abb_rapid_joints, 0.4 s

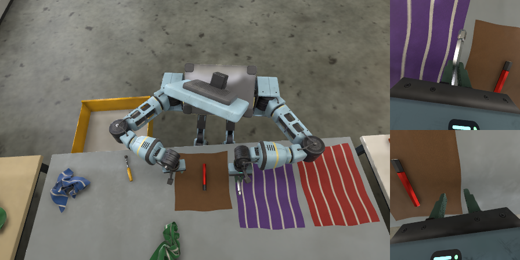R joints 128 46 -85 115 96 -96 57, 467 -195 878, -1 1 -100, 21 -98 -1, 42. L joints 131 37 -90 121 80 -92 91, 482 132 873, 29 4 -96, 11 -99 -1, 13. Torso joints 298. Base. Camera 767 -11 2000, -44 -9 -89, -10 99 -5
T_ROB_R: MoveAbsJ [127.8,46.2,-85.1,115.1,96.3,-95.5,57.4], vmax, fine, tool0;
T_ROB_R: g_MoveTo 41.7;
T_ROB_L: MoveAbsJ [130.5,36.6,-89.9,121.4,79.6,-91.6,90.6], vmax, fine, tool0;
T_ROB_L: g_MoveTo 12.7;
Set_torso [298.3];
Set_base [0.0,0.0,0.0];

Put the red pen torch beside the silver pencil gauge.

T_ROB_R: MoveAbsJ [129.0,60.0,-86.0,115.9,96.5,-96.5,41.3], vmax, fine, tool0;
T_ROB_L: MoveAbsJ [130.8,29.1,-90.4,119.4,79.7,-92.1,96.0], vmax, fine, tool0;
T_ROB_L: g_MoveTo 6.3;
Set_torso [296.1];
